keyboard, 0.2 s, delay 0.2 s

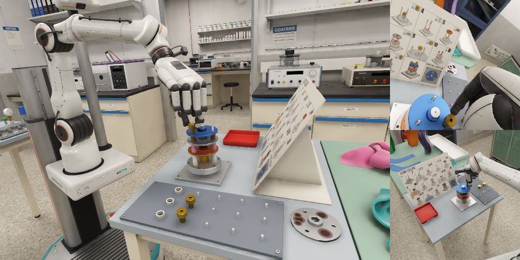R -25 195 641, 0 100 0, 66 0 -75, 14, tips 21 42 177, 22 91 178, 9 63 103, -14 58 92, -31 57 82. Base. Camera 373, -2 33 94, 100 7 0

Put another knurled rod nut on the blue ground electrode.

> a1 r19 s14 z7 little 0 -1 1
